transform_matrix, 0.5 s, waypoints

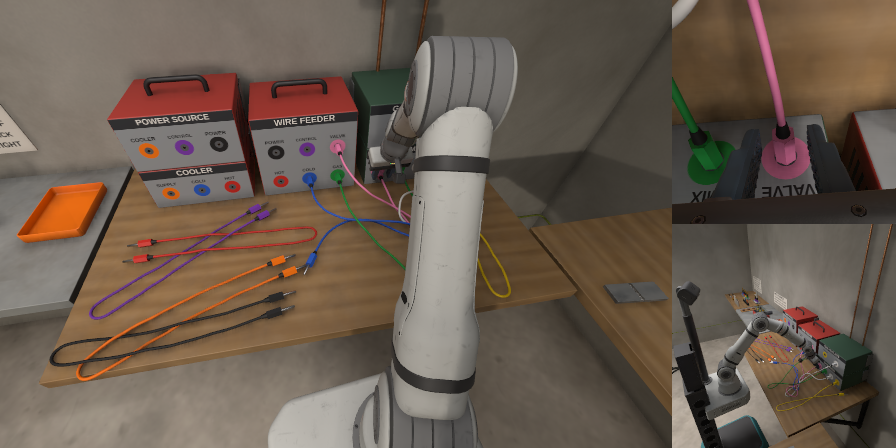R 672 -185 65, 43 -2 -90, 6 100 0, 34. Base. Head -15 47. Camera 1 130 624, 66 -17 -73, -25 -97 0
matrix: -0.901 0.064 0.428 0.672 0.059 0.998 -0.025 -0.185 -0.429 0.003 -0.903 0.065; gripper: 0.034
base: 0.000 0.000 0.000
head: -0.256 0.815

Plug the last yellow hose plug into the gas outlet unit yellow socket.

matrix: -0.901 0.081 0.427 0.661 0.075 0.997 -0.032 -0.187 -0.428 0.003 -0.904 0.098
